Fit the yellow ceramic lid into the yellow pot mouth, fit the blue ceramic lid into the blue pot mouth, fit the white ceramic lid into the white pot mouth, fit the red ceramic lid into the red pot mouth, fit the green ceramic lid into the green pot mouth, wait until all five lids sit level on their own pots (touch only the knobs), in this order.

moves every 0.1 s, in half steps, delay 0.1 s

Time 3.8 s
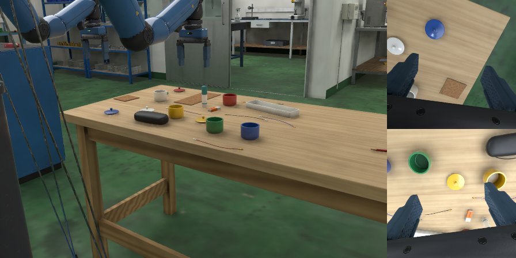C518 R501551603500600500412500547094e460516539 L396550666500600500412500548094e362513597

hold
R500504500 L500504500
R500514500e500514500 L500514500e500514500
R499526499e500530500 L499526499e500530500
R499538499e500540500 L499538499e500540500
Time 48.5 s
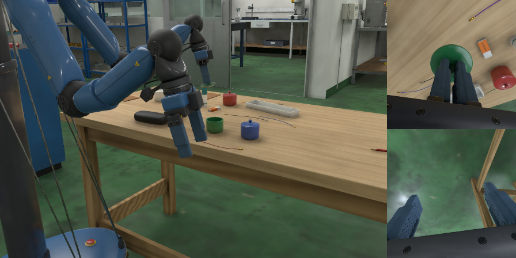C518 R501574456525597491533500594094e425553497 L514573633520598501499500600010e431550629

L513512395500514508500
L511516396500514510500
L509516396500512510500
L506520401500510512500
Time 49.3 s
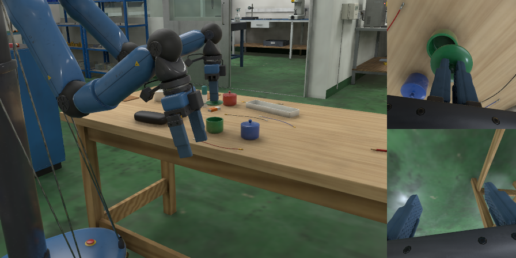C518 R501574456525597491533500594094e425553497 L519581589501600500518500598010e443538609

L499502494
hold
hold
L498516500
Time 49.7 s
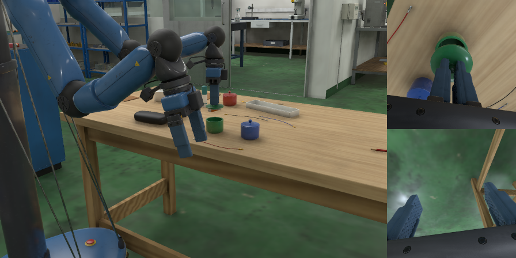C518 R501574456525597491533500594094e425553497 L519582587500600500518500598010e443538608

L498534500
L500538502
L500534502
L500528500
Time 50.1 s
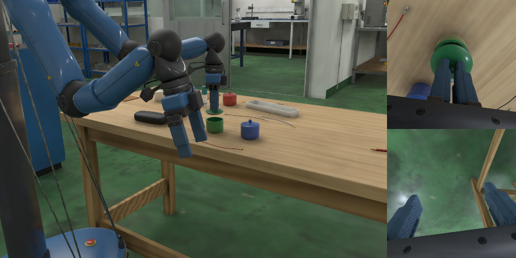C518 R501574456525597491533500594094e425553497 L519588587500600500518500598010e443539609

L498522500
L498516500
L500510500
L500504500
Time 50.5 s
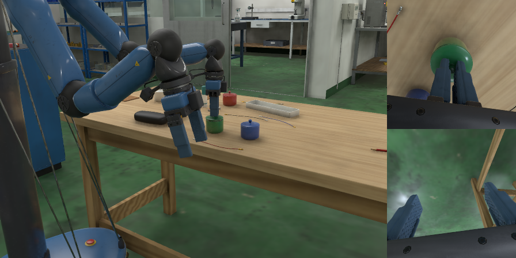C518 R501574456525597491533500594094e425553497 L518593587500600500518500598010e442539609

hold
hold
L500500500500500500520
hold
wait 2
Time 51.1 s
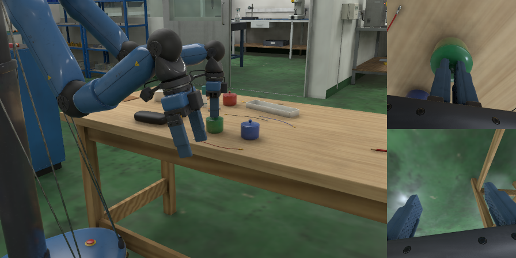C518 R501574456525597491533500594094e425553497 L519594587500600500518500598014e442539609

hold
hold
L498484500
L498460500
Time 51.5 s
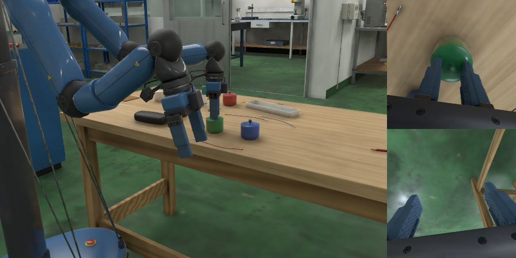C518 R501574456525597491533500594094e425553497 L519594587500600500518500598030e442539609

L500434500500500500540
L500416500500500500540
L500416500500500500540
L500432500500500500540
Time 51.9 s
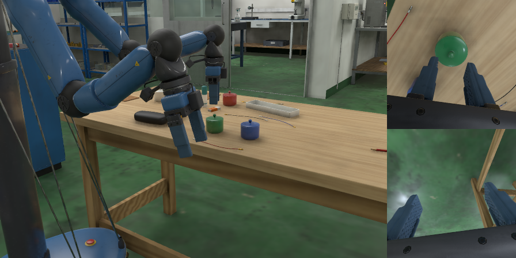C518 R501574456525597491533500594094e425553497 L519577587500600500518500598054e444537608

L500458500500500500540
L500482500
hold
hold
